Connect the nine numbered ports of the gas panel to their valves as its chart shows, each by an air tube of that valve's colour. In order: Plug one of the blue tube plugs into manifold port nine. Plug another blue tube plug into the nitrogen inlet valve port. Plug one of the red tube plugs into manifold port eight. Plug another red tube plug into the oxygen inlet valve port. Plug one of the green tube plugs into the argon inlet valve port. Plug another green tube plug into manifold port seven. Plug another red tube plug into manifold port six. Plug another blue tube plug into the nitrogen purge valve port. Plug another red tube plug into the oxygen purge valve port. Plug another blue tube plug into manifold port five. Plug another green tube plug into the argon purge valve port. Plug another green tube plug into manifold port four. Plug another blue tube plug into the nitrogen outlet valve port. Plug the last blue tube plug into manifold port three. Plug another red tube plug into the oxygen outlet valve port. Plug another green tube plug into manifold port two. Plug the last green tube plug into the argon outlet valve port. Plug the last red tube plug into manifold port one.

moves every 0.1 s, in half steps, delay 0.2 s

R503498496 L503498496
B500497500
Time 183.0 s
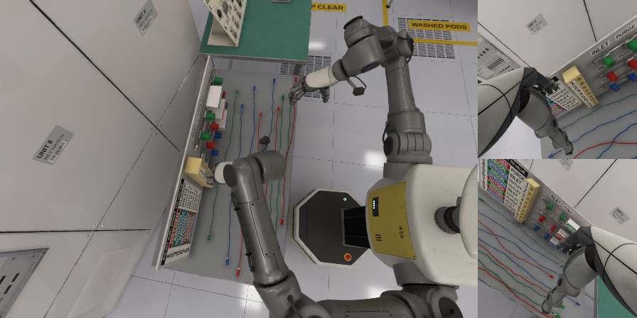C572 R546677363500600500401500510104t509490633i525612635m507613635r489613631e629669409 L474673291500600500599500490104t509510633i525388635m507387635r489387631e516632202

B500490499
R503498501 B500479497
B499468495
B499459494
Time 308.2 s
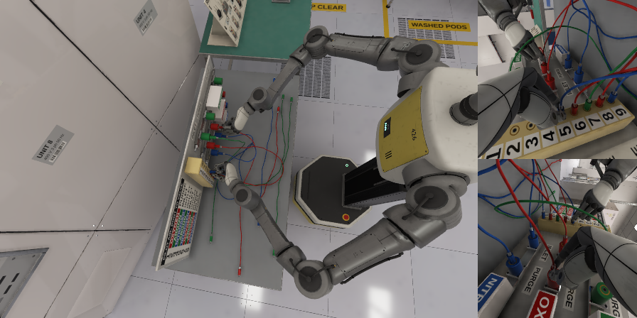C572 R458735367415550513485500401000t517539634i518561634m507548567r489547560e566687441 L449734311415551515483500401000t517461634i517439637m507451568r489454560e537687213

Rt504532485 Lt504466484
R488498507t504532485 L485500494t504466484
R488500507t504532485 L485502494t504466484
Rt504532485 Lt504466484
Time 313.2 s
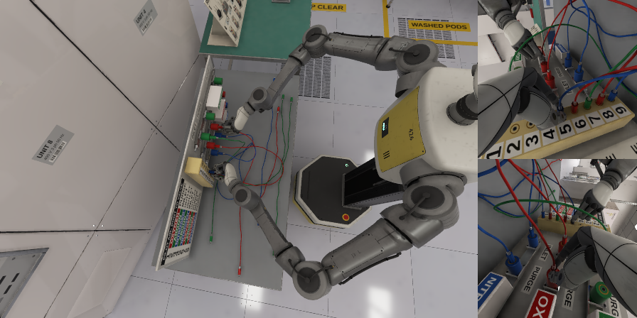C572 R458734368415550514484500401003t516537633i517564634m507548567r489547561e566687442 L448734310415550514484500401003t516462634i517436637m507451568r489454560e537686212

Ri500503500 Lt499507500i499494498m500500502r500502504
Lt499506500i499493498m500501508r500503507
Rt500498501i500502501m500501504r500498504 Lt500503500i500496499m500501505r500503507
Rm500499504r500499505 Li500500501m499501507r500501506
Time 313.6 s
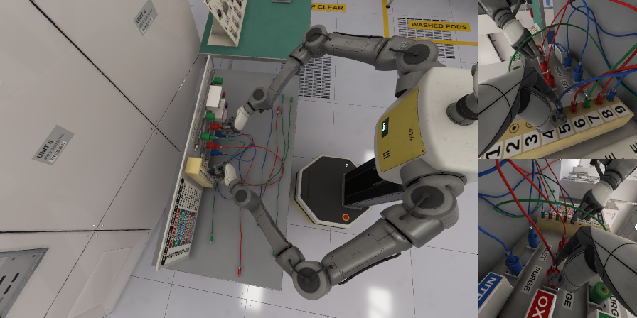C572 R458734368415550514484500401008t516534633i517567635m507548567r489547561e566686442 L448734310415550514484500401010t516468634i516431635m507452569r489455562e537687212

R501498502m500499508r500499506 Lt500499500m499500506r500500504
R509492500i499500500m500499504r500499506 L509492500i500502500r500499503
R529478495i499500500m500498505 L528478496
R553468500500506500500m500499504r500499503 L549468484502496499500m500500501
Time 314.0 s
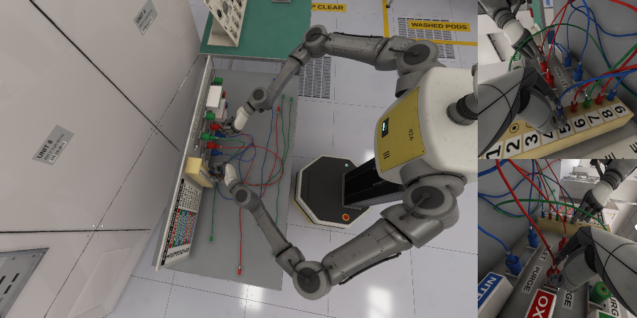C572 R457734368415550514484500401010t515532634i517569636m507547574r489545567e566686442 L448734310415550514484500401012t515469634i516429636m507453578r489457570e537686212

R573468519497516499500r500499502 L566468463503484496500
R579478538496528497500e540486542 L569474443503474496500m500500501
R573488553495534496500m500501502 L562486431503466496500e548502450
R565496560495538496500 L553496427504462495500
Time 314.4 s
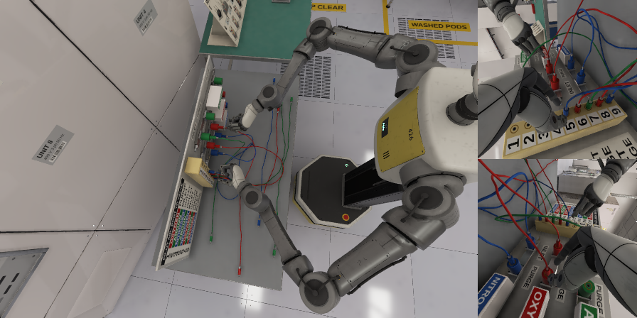C572 R469729370416551520477499403009t515532634i516569636m507546578r489544571e570683448 L458728304415552508492501400011t515468634i516430636m507453580r489456571e542684205

R562500562495540496500 L549500427503462494500
R561502560495540496500 L549500427502462495500
R564500561495540496500 L549498424503460496500
R564500561496540497500 L552502425504460495500
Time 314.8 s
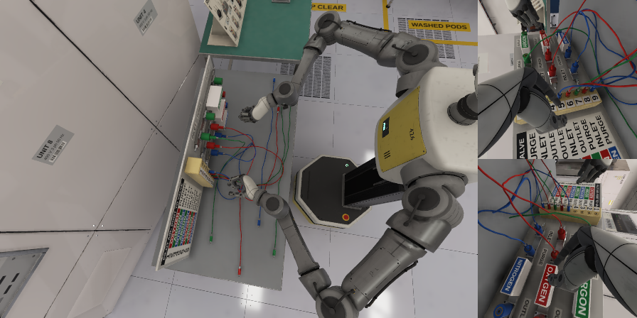C572 R483728383426555539451496413010t515532634i516569636m507547580r489544571e580682455 L469727288418555487518504402011t515468634i516430635m507453580r489456571e552684194

R564506561496540497500e531512515 L552506425503460494500
R562512562495540496500 L550512426502460495500
R563518559495540496500 L550516426502460495500
R563524559495540496500 L553524427503460496500e535510485
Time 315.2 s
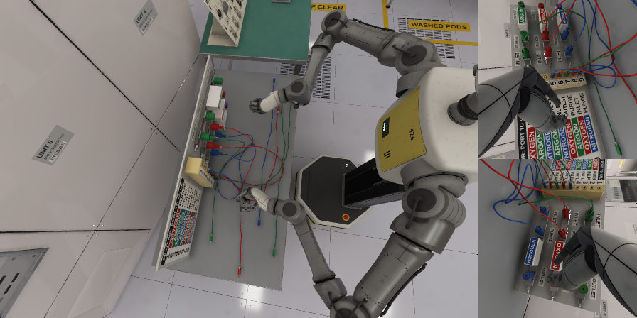C572 R497729396441558556429495430010t515532634i516569636m507547580r489544571e588685460 L481728271427559467545505411011t515468634i516430635m507453580r489456571e562685187

R565530560495540496500 L553530427503460496500
R565536560495540496500 L555538426502460495500
R566544557498540497500 L555544426502460495500
R566548557498540497500e531528499 L555550426502460495500
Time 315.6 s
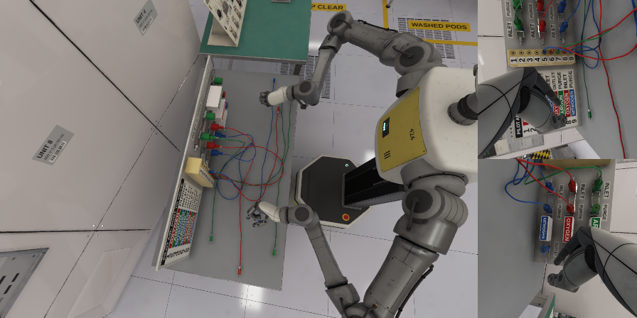C572 R511735409460563567412495452010t515532634i516569636m507547580r489544571e596689462 L492734255441563450568505427011t515468634i516430635m507453580r489456571e571687183

R566552557495540496500e534526499 L556556425502460495500
R564552558495540496500e537526500 L557556427502460495500
R566554557495540496500e538526499 L556556428503460494500
R563554554495540496500e535526497 L551556432503462494500
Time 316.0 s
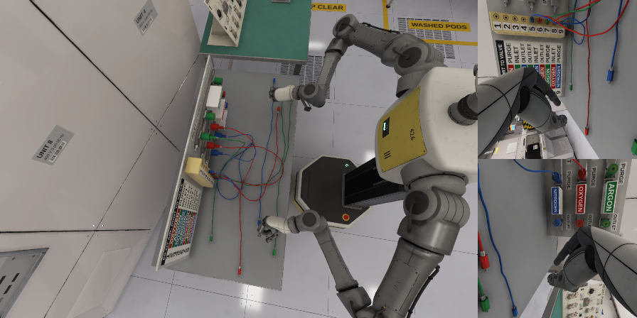C572 R526745422482566573402496479010t515532634i516569636m507547580r489544571e605694463 L504745239459566437586504449011t515468634i516430635m507453580r489456571e580691180

R550556545497536495500e525528491 L542558444502464495500
R534556532498530497500e513532486 L529556458500468496500
R515550515499524498500 L514550481501476497500
R505538504499516498500 L504538495501484497500
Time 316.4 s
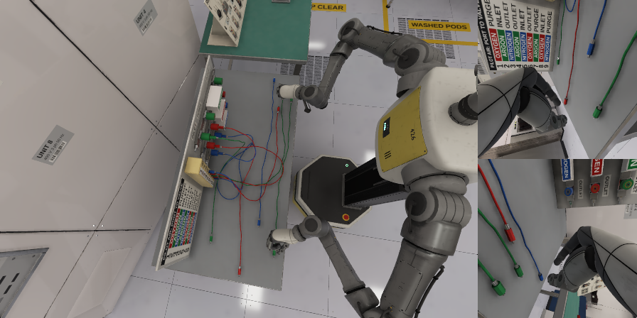C572 R537755431501569573400498503010t515532634i516569636m507547580r489544571e612699463 L514755227477569431595501470011t515468634i516430635m507453580r489456571e588695179

R500518500499508498500 L501520502
hold
hold
hold
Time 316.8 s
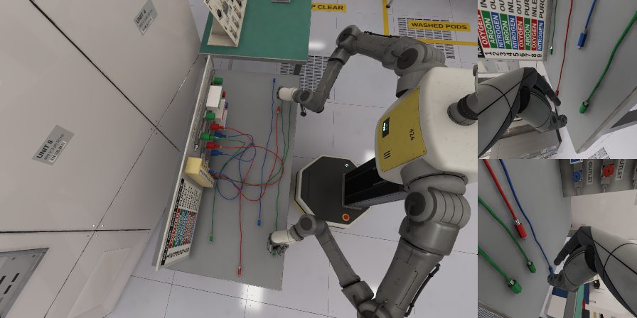C572 R539763433511569571401500516010t515532634i516569636m507547580r489544571e612705459 L516763224488570429598499482011t515468634i516430635m507453580r489456571e589701182

L500498500
hold
R500500500 L500498500
L500496500
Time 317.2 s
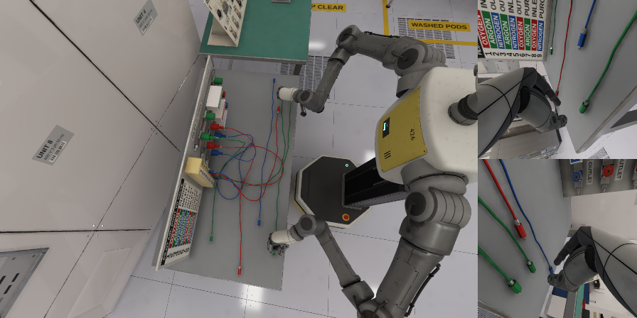C572 R539763433511569571401500516010t515532634i516569636m507547580r489544571e612705459 L516763224488570429598499482011t515468634i516430635m507453580r489456571e589702182

hold
L502498499
hold
R500502500503500501500 L502504499498500501500
R500514500509500500500 L503516501490500503500
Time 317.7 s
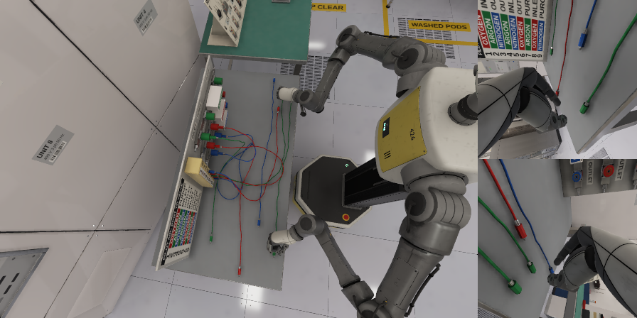C572 R539763433511569571401500516010t515532634i516569636m507547580r489544571e612705459 L515763224488570429598500482011t515468634i516430635m507453580r489456571e589701182

R502530499517500497500 L502530503481500504500e486532524
R502546499527500494500 L503544505474502503500
R501552497529500495500 L503550505472502504500
R503548496523500496500 L505550504478502506500
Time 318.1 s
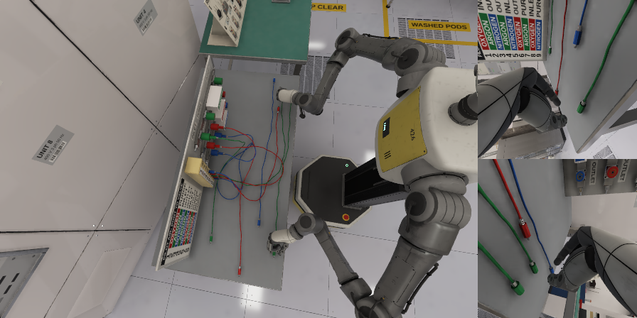C572 R539766433512564576401500516010t515532634i516569636m507547580r489544571e611708457 L516766224487564425598500482011t515468634i516430635m507453580r489456571e588705185

R503540498513500499500e484522475 L504542503486500503500
R503530501 L504530500492500502500
R503520501502500499500 L503518501
R502510499 L502508499
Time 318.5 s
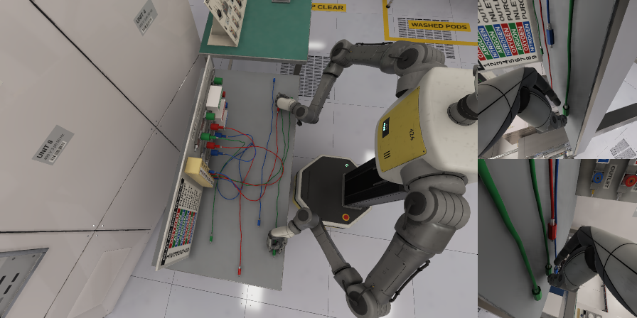C572 R539776433514551585401500516010t515532634i516569636m507547580r489544571e607715450 L516776224484551415598500482011t515468634i516430635m507453580r489456571e586714192

L503502501502500499500
Rt500499500
Ri500501500 L500502500i500501500
Rt500503500i500497500 Lt500499500i500503500
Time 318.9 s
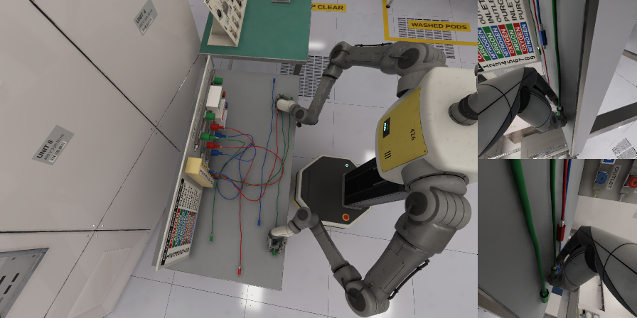C572 R539778433514549586401500516010t516532634i516569636m507547580r489544571e606716449 L516778224484550415598500481011t515468634i516430635m507453580r489456571e586715193

Rt501504500i501495500 Lt501497500i501505500
Rt501505500i501494500 Li501505500
Rt501506500i501493500 Lt501497501i501507500
Rt501506500i501492499 Lt500497500i501507499
Rt501507500i501490499 Lt500496500i501509499
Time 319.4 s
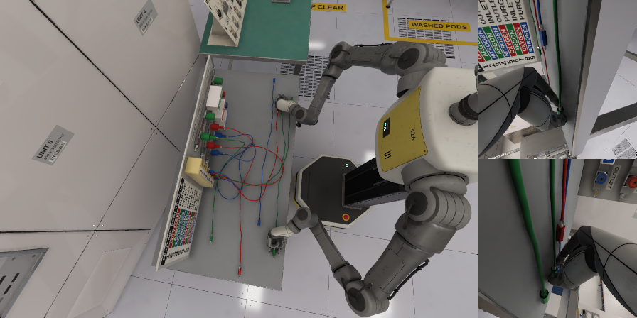C572 R539778433514549586401500516008t516534635i516568636m507547580r489544571e606716448 L516778224484550415598500481008t516466634i516432636m507453580r489456571e586715193

Rt501508499i501490499 Lt501495500i501509499
Rt502509499i502490499 Lt501495500i501509499
Ri501493498 Lt501494500i502510499
Rt501512496i502487496m500500499r500500499 Lt500495498i501509497
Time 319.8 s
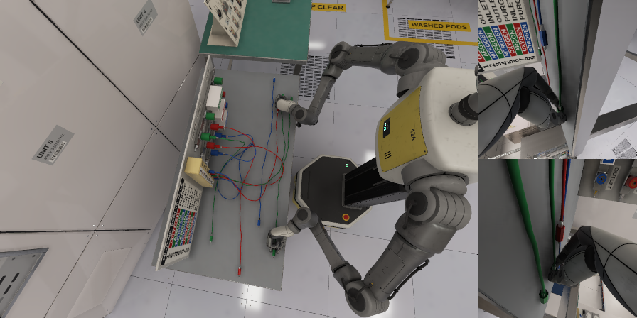C572 R539778433514549586401500516003t516536636i517564637m507547580r489544571e606716448 L516778224484550415598500481004t516464635i517435637m507453580r489456571e586715193

Rt503521492i504480492m500500497r500500497 Lt501487495i503517494m500500498r500500498
R504504503498500501500t504530488i505474489m500500496 Lt502478492i504524490m500500496r500500497
R505496502t504530488r500500497 L504496500t502476491i505527488r500500497
R504476500t504528489m500500497r500500497 L506480503t502477491i502527488m500500497r500500497
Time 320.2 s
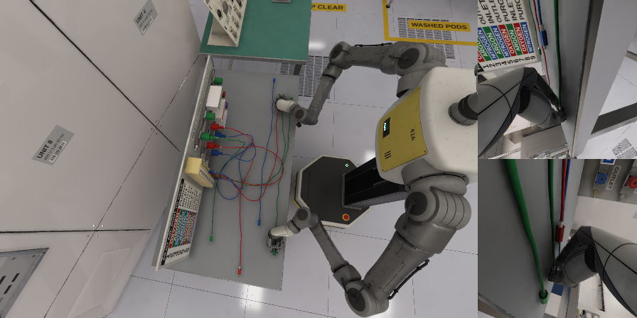C572 R539778433514549586401500516001t516536635i518559636m507547578r489544569e606716449 L515778224484550415598500481000t517461634i517438637m507453579r489456570e586715193

R497446495500496500500t503525491i505475490m500500497r500500497 L502460508503504496500t502478491m500500497r500500497e491478484
R487420480500486500500t502518494i503482493m500500497r500500497 L488430520502514499500t501482493i501522491m500500497r500500497e479462479
R477408467500478500500t502515496i503485495m500500497r500501497 L480420539500524500500t501489497i501515495m500500497r500499497
R469406460500472500500t502518494i503482493m500500497r500501497 L474420551500530500500t500489496m500500497r500499497
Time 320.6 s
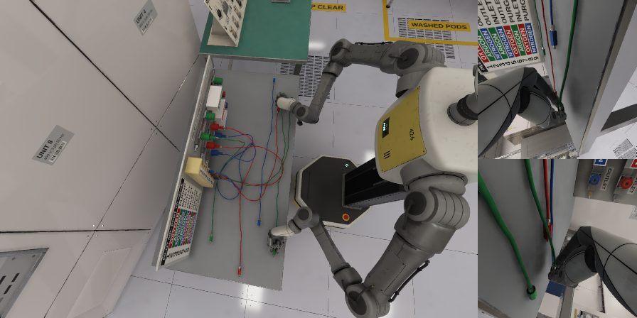C572 R538771432511550586401500513000t516538635i517561637m507547574r489544566e606714451 L515771225482550415598500479000t517461634i518439637m507453574r489456566e586713191

R466412460500470500500t503520493i504479492m500500497r500501497e470456519 L471426555500532500500t500487496m500500497r500499497
R464412456500470500500t503523492i504477491m500501497e464452518 L469428556500534500500t500484495i503517494m500500497
R464412456500468500500t503525491i503475490r500501498 L469428556500534500500t500481494i503519493m500500497r500499498
R465414458500468500500t504527490i503473488m500501498r500502499 L471428555500534500500t500479492i503521491m500499498
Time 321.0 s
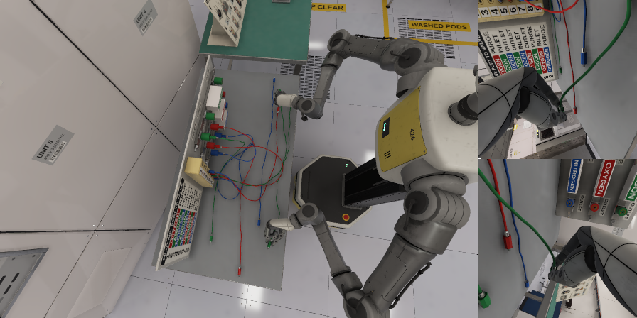C572 R532754425496550586400500495000t516538635i518561637m507547570r489545562e602705455 L509757235466551420592500461001t516463634i518439636m507452571r489455562e580705188

R466414460500468500500t504526490m500501499 L471428555501534502500t500477492i503523490r500499499e467454491
R465412458500470500500t504526490 L471430555501534502500t500475490i504525488m500499499e466452492
R465412458500468500500t504526490 L469430556500534500500t499475490
R465414458500468500500t504526490e473444513 L467434555500534500500t499476491i505525489
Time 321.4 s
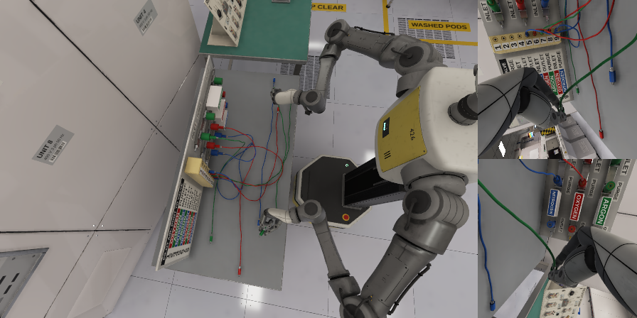C572 R522733414474550583405500470000t516538635i517561637m507549568r489547560e596696458 L501740249446550433578500437001t516463634i517440636m507452568r489454560e574697186

R462416457499468503500t504526490e475442512 L466442558503536501500t499476491
R459424452498466501500t504526490e474444507 L466450558503536501500t498476491
R456434449500464500500t504526490e475448505 L465458561500534500500t498476491
R452446447500462500500t504526490e478456501 L463468564500534500500t497476491
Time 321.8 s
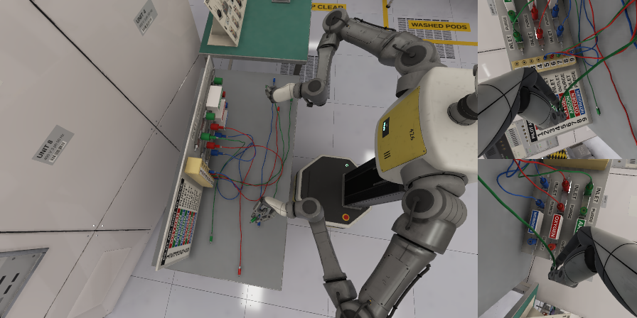C572 R513716405455550574414500448000t516538635i517561637m507549568r489547560e590684461 L493728262430550449559500420001t516462634i517440636m507451568r489454560e567688185

R449458446498462501500t504526490e480466497 L461478565502536499500t497476491i505526489
R447470442498462501500t504526490e475468493 L459484566503536501500t496476491
R446484441498462501500t504526490 L460490568503534501500t496476490i505526488
R445494439498464501500t504526490 L458498569502534499500t496476490
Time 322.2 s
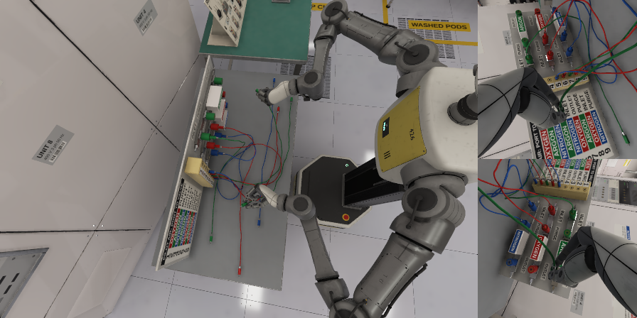C572 R501705392437550560431500427000t516538635i517561637m507549568r489547560e584675461 L484721276420550467537500407001t516463634i517440636m507451568r489454560e561682187

R443500440498462501500t504526490 L455504571500536500500t495476490
R441504439498462501500t504526490 L455506571500536500500t495475491
R439506440499462498500t504526490 L453506572502534499500t494475491i504524489
R436508442499462498500t504526490 L448506571502534499500t494475491
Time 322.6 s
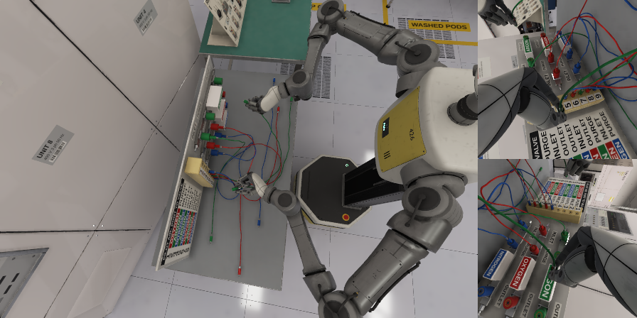C572 R489704378423549541453500412000t516538635i517561637m507549568r489547560e578671458 L475721292414550488513499401002t516463634i518441636m507451568r489454560e553681192

R430510452498466501500t504526490 L443510562502532499500t494475490
R426514470498472501500t504526490 L436514545502524499500t493475490
R430516489498480501500t504526490 L435514527500516500500t493475490i502523489
R444514502498488501500t504526490 L448512513500510500500t493475490
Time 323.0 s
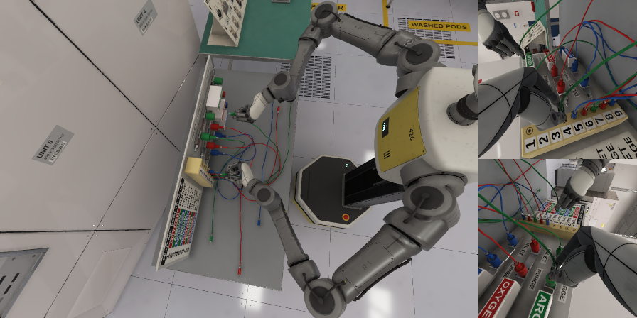C572 R474706366416550521476500403000t516538635i517561637m507549568r489547560e571670453 L463723307414550508490500400002t516463634i520441636m507451568r489454560e544680201

R463510507500494500500t504526490 L466508505t493475490
R485504506t504525491i505475490 L487502501t494477491i502522490
Rt503518494i503481493 Lt495484495i501516494
R503500501t502514496i502485495 L503498501t497488497i501512496
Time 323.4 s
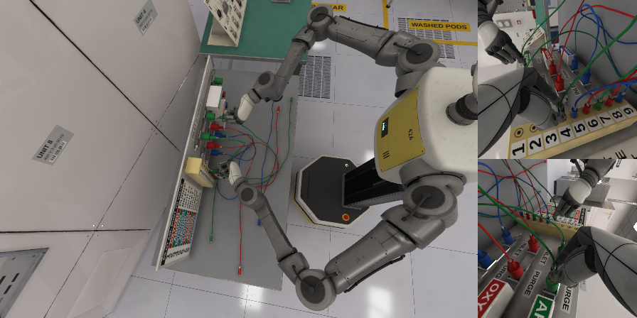C572 R463708366414550514484500401000t516538635i517561637m507549568r489547560e566670449 L453726310415550514484500401001t516463634i519440636m507451568r489454560e538680207

Lt496487496
Lt497486496
Lt497487496
R503500501 L504498500t497487496
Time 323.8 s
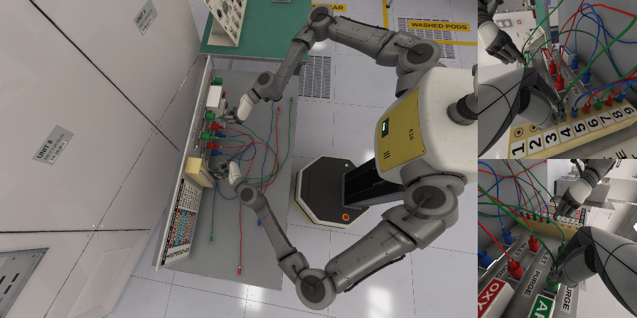C572 R463708366414550514484500401001t516537635i517561637m507549568r489547560e566670449 L453726310415550513484500401002t516463634i519439636m507451568r489454560e538680208

L505498502t497487496
Lt497487496
L503500501t497487496
Lt497487496
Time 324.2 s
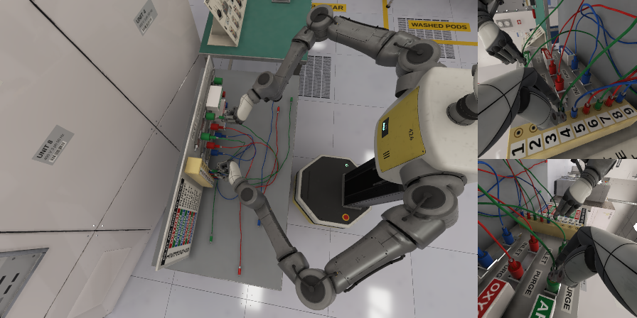C572 R463708366414550514484500401001t516537635i517561637m507549568r489547560e566670449 L453726310415550513484500401002t516463634i519439636m507451568r489454560e538680208

R503498501 Lt497487496
Lt497487496
L503496501t497487496
R498498501 L501494502500502500500t497487496
R494498501497500499500 L497494502501502502500t497487496
R491498500 L492496502t497487496
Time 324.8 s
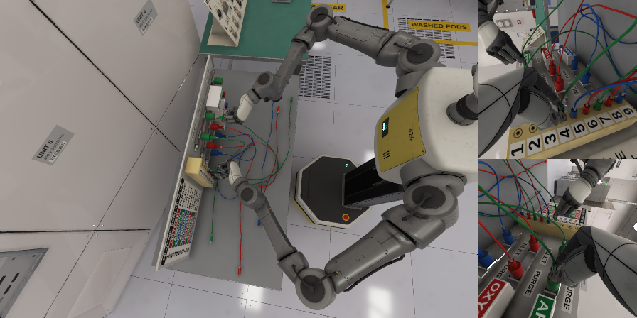C572 R463708366414550514484500401001t516537635i517561637m507549568r489547560e566670449 L453726310415550513484500401002t516463634i519439636m507451568r489454560e538680208

R491498500 L490498503t497487496
R491498500 L490498503t497487496
R492498502 L492498502t497487496
R493498504 L494498501t497487496
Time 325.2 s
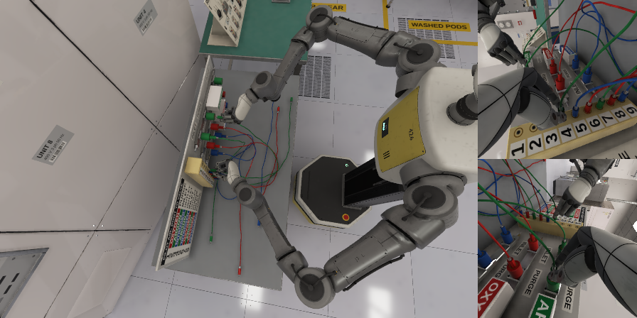C572 R461709366415550514484499401001t516537635i517561637m507549568r489547560e565670448 L452725310414550514484500401002t516463634i519439636m507451568r489454560e537680209

R493496504t503516495i503484495 L493498499t497487496
R491498505t503518494i503482493 L490500499t496486496i501514495
R488500507t504520493i504479492 L488500500t497484495i502517494
Rt504522492i504477491 Lt497481494i503519493
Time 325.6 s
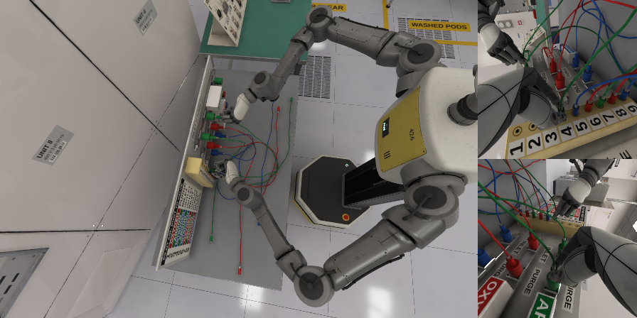C572 R459708366415550514484499401001t516538635i517561637m507549568r489547560e565670447 L450725311414550515483500401002t516463634i519439636m507451568r489454560e537680210

Rt504524491i504475490 Lt497479492i503521491
Rt504526490i503472488 Lt497477491i501522490
Rt504526490 Lt497475490i498522490
Rt504525490 Lt497476491i497521491
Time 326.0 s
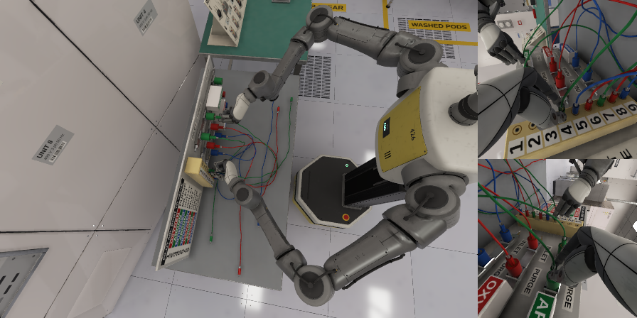C572 R459708367415550513484499401000t517539635i518561637m507549568r489547560e564669447 L449725310414550514484500401001t516462634i523440637m507451568r489454560e536680210

Rt504525490 Lt497477491i500524489
Lt496477491i503526489
Lt496477491
Lt498468486i504533483
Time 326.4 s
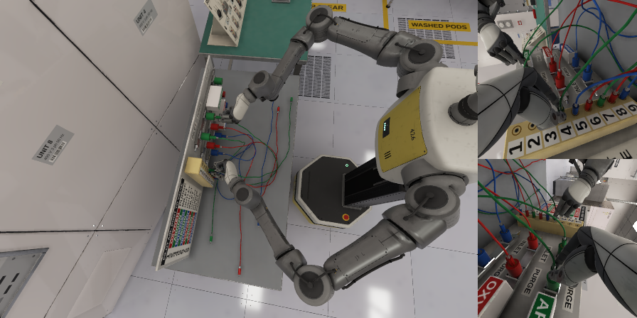C572 R459708367415550513484499401000t517539635i517561637m507549568r489547560e564670447 L449725311415550515483500401001t516462634i518439636m507451568r489454560e536680210

Lt498465484i504535481
Lt498465483i505536480
L496498500t498465483
L496496500t497465484
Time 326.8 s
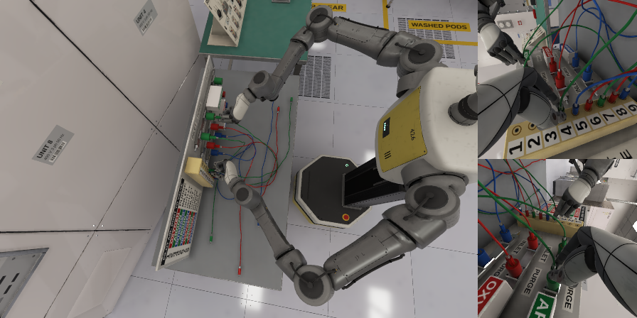C572 R459708367415550513484499401000t517539635i517561637m507549568r489547560e564670447 L449725311415550515483500401000t516462634i519440636m507451568r489454560e536680210

Lt497466484
L495496498t497465484
Lt497465484
Lt496465484
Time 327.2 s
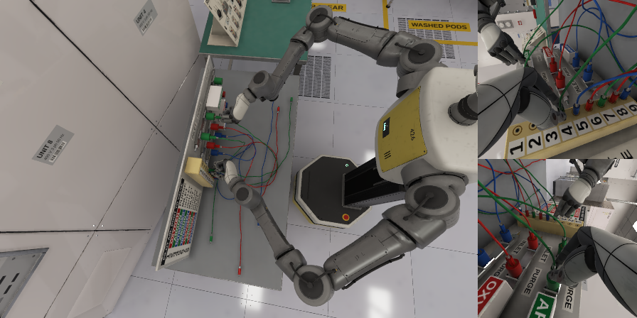C572 R459708367415550513484499401000t517539635i517561637m507549568r489547560e564669447 L449725311415550515483500401000t516462634i519440636m507451568r489454560e536680210

Lt496465484
Lt496465484
R492498507t505533486i507464482 L495500498t495465484
R491498509t506536483i508461479 L493502499t495465484
Rt506536483 L490504499t495465484
R487498510t506536483 L487504498t495465484
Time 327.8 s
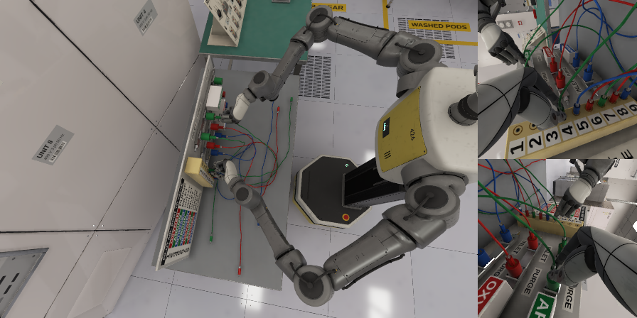C572 R459708367415550513484499401000t517539635i517561637m507549568r489547560e564669447 L449725311415550515483501401000t516462634i519440636m507451568r489454560e536679210

R485502511t506536483 L486504499t494465484
R484506512t506536483 L481506499t494465484
R483508510t506536483 L478508498t494465483
R481504511t506536483 Lt493465483
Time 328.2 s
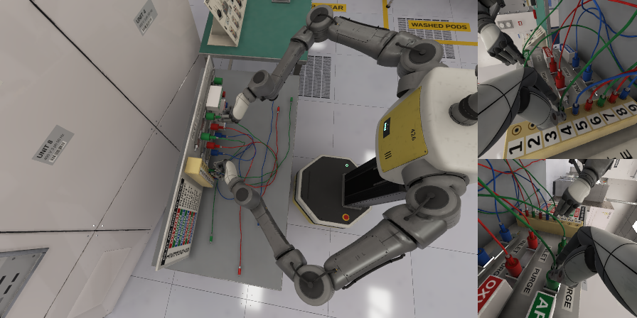C572 R459708367415550513484499401000t517539635i517561637m507549568r489547560e564669447 L449725311415550515483501401000t516462634i519440636m507451568r489454560e536680210

R482500512t506536483 L481500499t504465484i506536480
R482494512t505536482 L481494499t504465484
R483490510t505536483 L480492497t504465484
Rt505536483 L480494497t504465484
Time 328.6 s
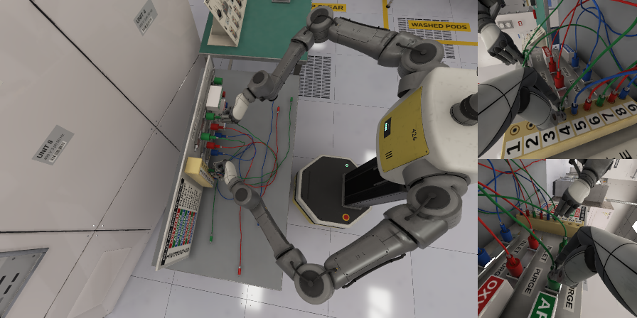C572 R458709367415550513485499401000t517539635i517561637m507549568r489547560e564670446 L449726311415550515483501401000t517462634i519440636m507451568r489454560e536681211

R484502512t505536483 L481500499t504465484
R484508512t505536483 L481508499t504465484
R484512512t505536483 L483512498t504465484
Rt505536483 Lt504465484
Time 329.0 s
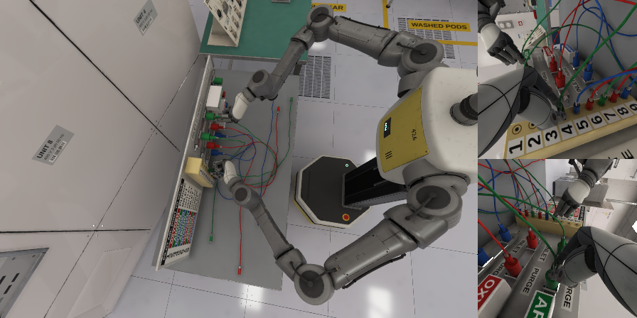C572 R458708367415551513485499401000t517539635i517561637m507549568r489547560e564669447 L448725311415550515483501401000t517462634i518440636m507451568r489454560e535679211

R484502512t505536483 L481502499t504465484
R484494512t505536483 L481494499t504465484
R484490512t505536483 L482490496t504465484
Rt505536483 Lt504465484
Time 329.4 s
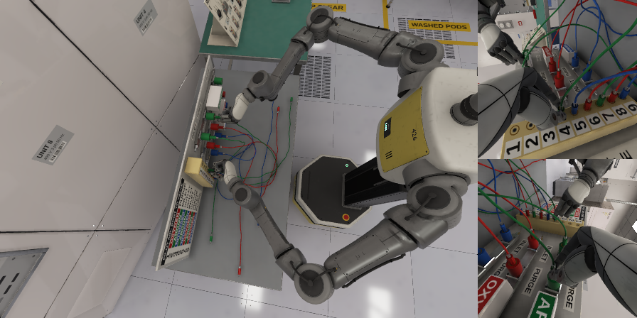C572 R458709367415550513485499401000t517539635i517561637m507549568r489547560e564670446 L448726311415550515483501401000t517462634i518440636m507451568r489454560e535681211

R484500512t505536483 L483500498t504465484
R484504512t505536483 L483502498t504465484
Rt505536483 L483504498t504465484
R484504512t505536483 Lt504465484
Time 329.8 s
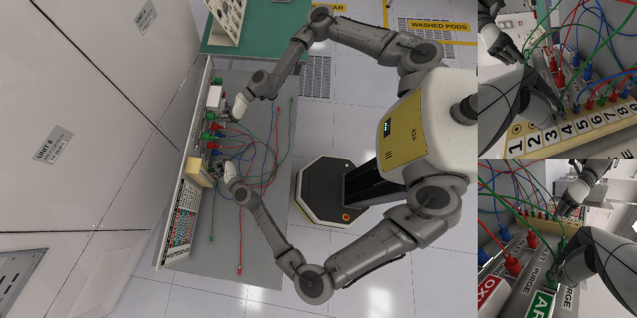C572 R458708367415551513485499401000t517539635i517561637m507549568r489547560e564669447 L448725311415550515483501401000t517462634i518440636m507451568r489454560e535679211

Rt505536483 Lt504465484
Rt505536483 Lt504465484
Rt505536483 Lt504465484
R484506512t505536483 L481504499t504465484
